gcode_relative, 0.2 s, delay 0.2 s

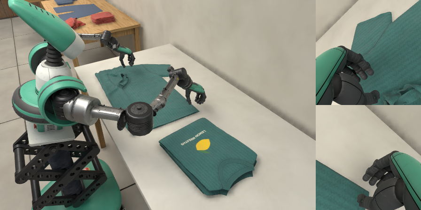R 671 -225 53, 0 0 -100, 100 -1 0, 25, tips 15 27 125, 21 67 126, 4 67 126, -13 68 121, -27 70 109. L 511 268 85, 0 1 -100, -100 4 0, 29, tips 15 -25 124, 21 -69 126, 4 -69 125, -12 -69 122, -28 -71 110. Base. Camera 61 -1044 793, 35 72 -60, 88 -47 -4

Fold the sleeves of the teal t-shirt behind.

T1 G91 G1 X0.0 Y0.0 Z0.0 A0.0 B0.0 C0.0 S25.6
T2 G91 G1 X-14.4 Y1.2 Z-2.0 A0.2 B0.1 C0.9 S29.2
